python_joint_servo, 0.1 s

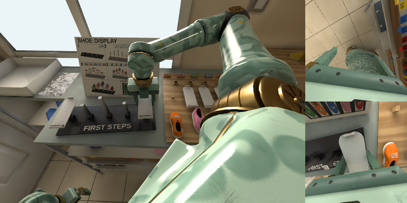R joints 123 67 -119 133 -119 94 81, 381 -284 917, 1 -1 -100, -72 -70 0, 57. L joints 7 -4 -11 106 42 -129 56, 376 166 660, 0 0 -100, 0 -100 0, 110. Torso joints 266. Base. Head -50 49. Camera 147 -60 1297, 42 -50 -76, -76 -65 0
right.servo_j([2.139, 1.173, -2.078, 2.313, -2.071, 1.636, 1.416])
right.gripper.move(0.057)
left.servo_j([0.118, -0.061, -0.190, 1.855, 0.740, -2.260, 0.984])
left.gripper.move(0.110)
torso.move(0.266)
base.move(0.000, 0.000, 0.000)
head.move(-0.866, 0.857)

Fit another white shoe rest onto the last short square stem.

right.servo_j([2.120, 1.170, -2.079, 2.301, -2.069, 1.619, 1.415])
right.gripper.move(0.047)
